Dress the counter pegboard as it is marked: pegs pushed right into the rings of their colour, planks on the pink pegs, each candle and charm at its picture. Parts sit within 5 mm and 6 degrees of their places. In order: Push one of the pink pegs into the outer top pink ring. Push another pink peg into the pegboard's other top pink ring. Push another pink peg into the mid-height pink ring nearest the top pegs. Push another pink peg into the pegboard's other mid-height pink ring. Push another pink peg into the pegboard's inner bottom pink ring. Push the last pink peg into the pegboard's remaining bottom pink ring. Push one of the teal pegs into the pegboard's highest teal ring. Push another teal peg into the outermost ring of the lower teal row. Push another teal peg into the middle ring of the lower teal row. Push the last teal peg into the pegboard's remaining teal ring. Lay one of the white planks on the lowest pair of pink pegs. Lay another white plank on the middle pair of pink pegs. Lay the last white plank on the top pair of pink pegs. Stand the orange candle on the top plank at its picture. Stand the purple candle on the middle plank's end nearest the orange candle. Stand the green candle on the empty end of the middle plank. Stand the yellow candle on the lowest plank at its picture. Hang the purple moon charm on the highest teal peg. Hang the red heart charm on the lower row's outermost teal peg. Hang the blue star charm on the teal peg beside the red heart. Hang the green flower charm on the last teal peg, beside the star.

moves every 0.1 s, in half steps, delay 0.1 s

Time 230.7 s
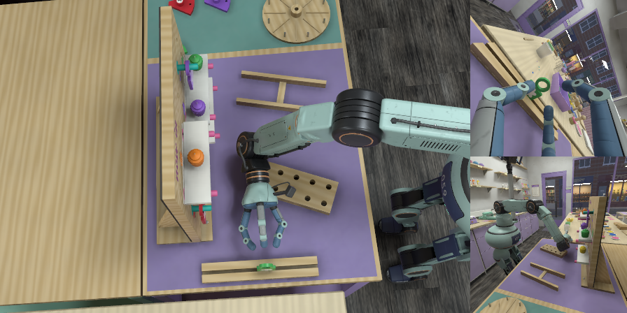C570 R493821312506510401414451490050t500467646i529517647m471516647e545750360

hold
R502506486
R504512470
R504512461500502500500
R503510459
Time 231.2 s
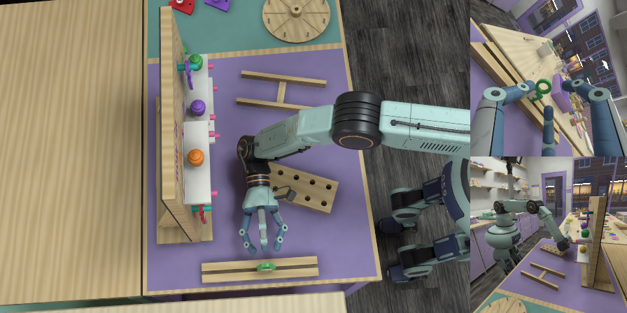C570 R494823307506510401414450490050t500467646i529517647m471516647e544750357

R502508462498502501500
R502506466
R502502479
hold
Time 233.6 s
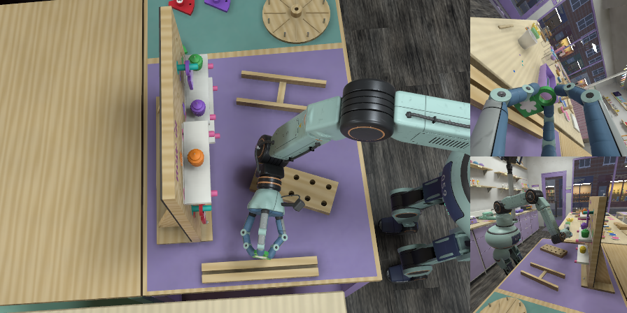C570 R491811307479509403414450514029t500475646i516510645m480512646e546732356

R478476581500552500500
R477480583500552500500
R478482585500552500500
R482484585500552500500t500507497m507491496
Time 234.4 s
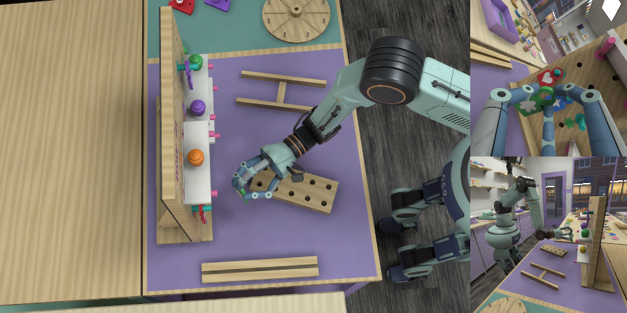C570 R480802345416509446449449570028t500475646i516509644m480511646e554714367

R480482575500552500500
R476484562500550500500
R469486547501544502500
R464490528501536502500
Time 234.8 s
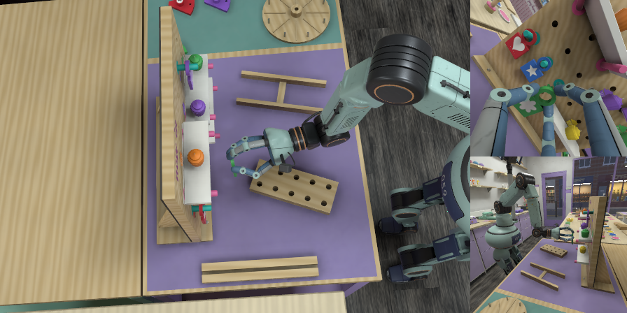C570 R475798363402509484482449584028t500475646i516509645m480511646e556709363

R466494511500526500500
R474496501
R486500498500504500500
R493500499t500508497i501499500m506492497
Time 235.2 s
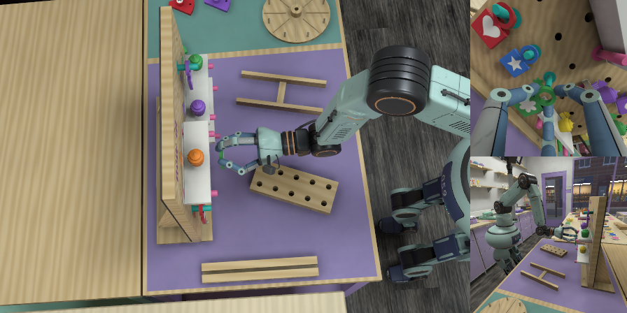C570 R470797365401510496492449586028t500475646i516509645m480511646e555708359

hold
R499500498
Rm506491496
hold
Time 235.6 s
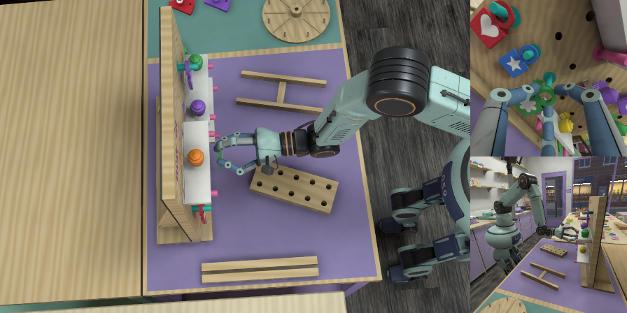C570 R469798365401510496492449586029t500475646i517509645m480511646e555709359

hold
R482500499499500503500
R467500500
R465500501i498500500
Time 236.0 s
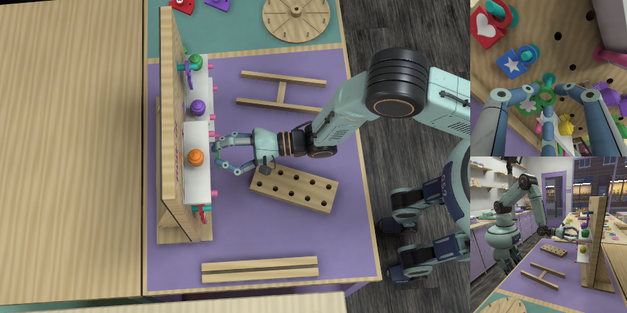C570 R466798365400508496492449586029t500475646i517509645m480511646e554710359

R471498498
R472500497
R472502497
R478504499
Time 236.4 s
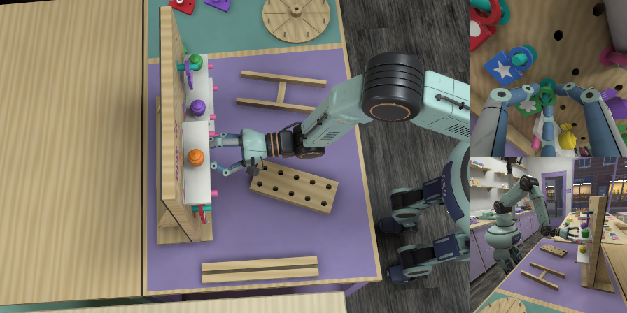C570 R459797364400508496492449586029t500475646i517509645m479511646e553712357

R485504500
hold
R497500499
hold
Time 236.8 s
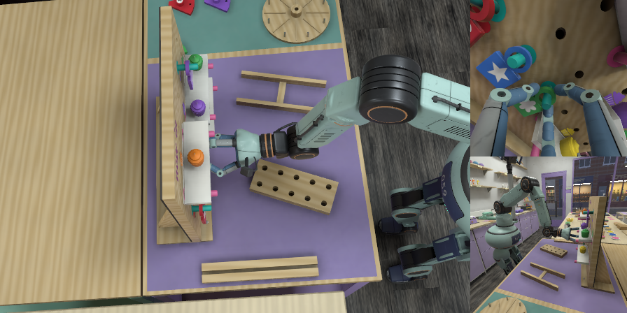C570 R457798364400508496492449586029t500475646i517509645m479511646e552713357

R500500500
Rt500506498i499500500m505494497
Rt500502499i499500500m502498499
Rt500499500i501501500m499500500
Rt500497500i503502500m497501500
Rt500495500i505503500m496502500
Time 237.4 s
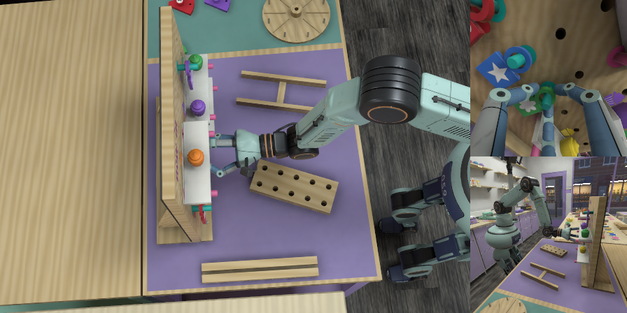C570 R457798364400508496492449586031t500474646i517510645m478512646e552713357

Rt500492500i509505501m493504500
Rt500491501i508505501m493504500
Rt500492501i507504501m494504500
R500500500m495503501
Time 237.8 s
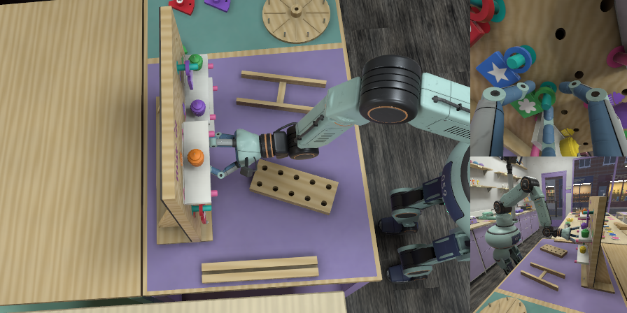C570 R457798364400508496492449586048t500466646i525514646m472516646e552713357

R500496500t500501500m499501500
R500492500t500505499i496498499m505497499
R500492500t500504500i501500500m502499500
Rt500503499i496498499m505497499
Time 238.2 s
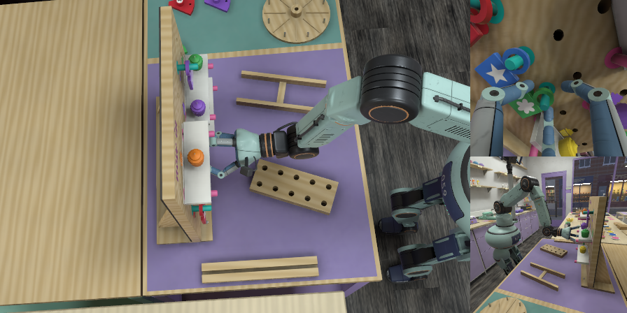C570 R457797364400508496492449586047t500467646i526515646m472516646e553712357

Rt500499500i502501500m499501500
Rt500501500m499500500
R504500500t500500501
R523500503
R546498505t500493500i507504500m494504500
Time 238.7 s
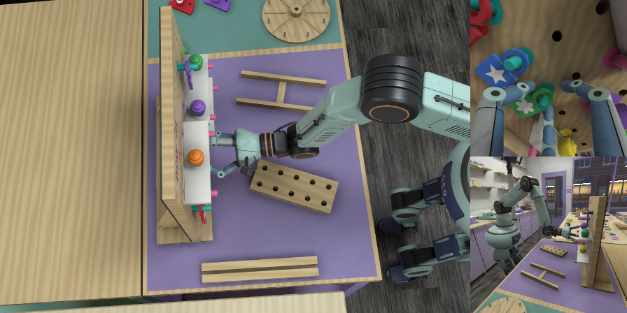C570 R457797364400508496492449586048t500467646i527516646m472516646e553712357

R570488509500494496500t500488500i511507501m489507501
R585472516502486490500
R587448526504480485500i507504500
R584428534505476482500
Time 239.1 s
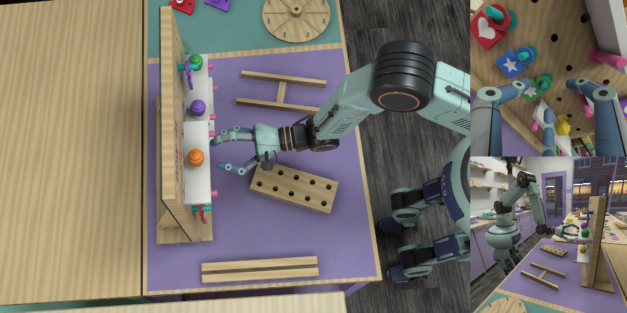C570 R473793367401514490484449585070t500456647i537522647m463522647e562699363

R578418539504474480500
R571412540504474480500
R564416539505478482500
R558422535506482484500
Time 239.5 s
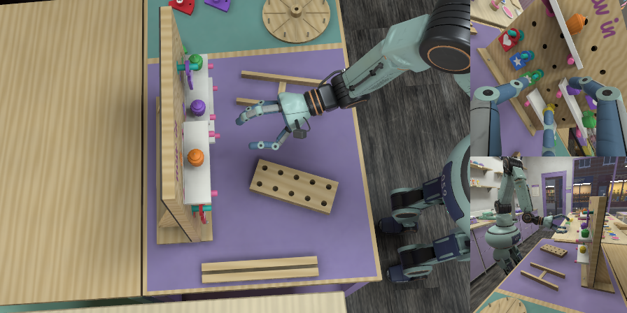C570 R490775374407527474463450578074t500455647i539523646m461522647e583679368

R545442526504486489500
R533460518501490493500
R518478511
R507490506
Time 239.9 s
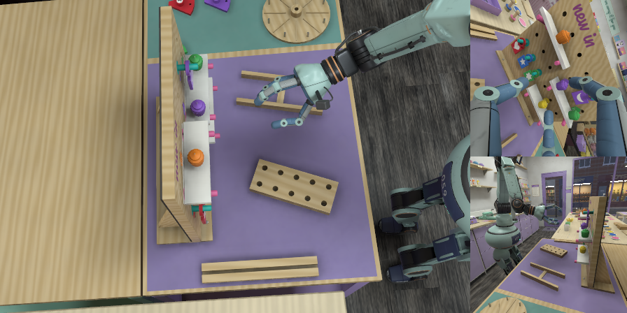C570 R499765378412534467453451574074t500455647i539523646m461522647e592673367

hold
R500500500
hold
hold
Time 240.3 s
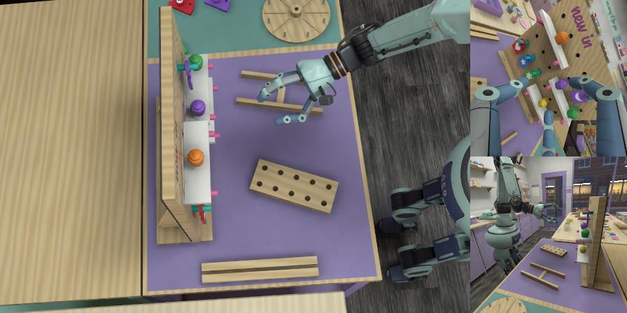C570 R500764379412534466453452574074t500455647i539523646m461522647e593672367

hold
hold
hold
hold
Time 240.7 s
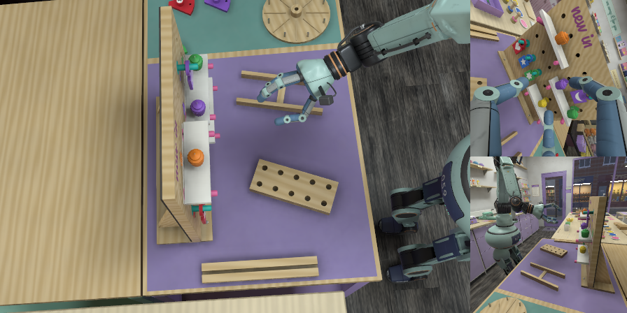C570 R500764379412534466453452574074t500455647i539523646m461522647e593672367

hold
hold
hold
hold
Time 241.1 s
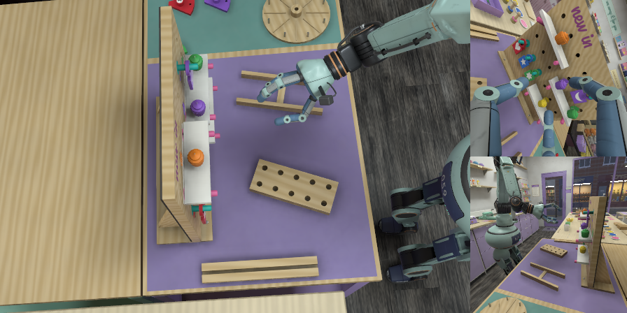C570 R500764379412534466453452574074t500455647i539523646m461522647e593672367

done
